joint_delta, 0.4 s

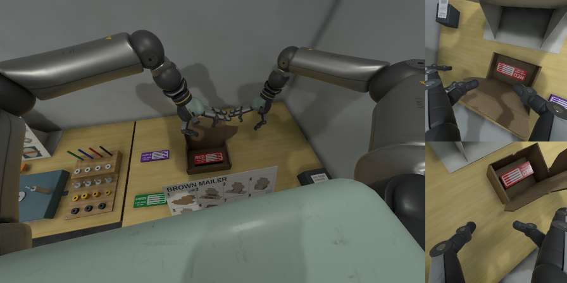R joints 90 53 -102 85 -73 26 61, 527 -282 983, -16 40 -90, 49 83 28, 66, tips 0 -47 144, 23 101 131, 0 37 139, -23 99 132. L joints 95 21 -90 100 -70 21 91, 452 -55 1090, -22 -37 -90, -16 92 -35, 58, tips 0 38 135, 23 -101 131, 0 -38 139, -23 -101 131. Torso joints 826. Base. Head -12 58. Camera 123 -16 1538, 52 -11 -85, -21 -98 0

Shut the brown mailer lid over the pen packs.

R497465489457499522531479t500516485i500502499m500494491r500504497 L477530539514504475653488t500496494i500498498m500508492r500499499 B500500500
